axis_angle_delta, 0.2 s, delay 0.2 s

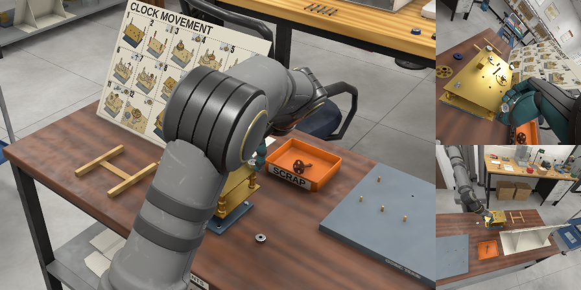R 502 153 118, 1 -2 -100, 31 95 -2, 22, tips 12 22 105, 20 57 106, 5 57 105. Base. Camera -143 -296 702, 63 52 -57, 63 -78 -1

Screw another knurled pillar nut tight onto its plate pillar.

position: 0.2 -0.1 0.0; rotation: 0.01 0.01 1.00 57.4; gripper: 2.2; thumb: 0.0 0.0 0.0; index: 0.0 0.0 -0.1; middle: 0.0 -0.1 0.0
base: 0.0 0.0 0.0
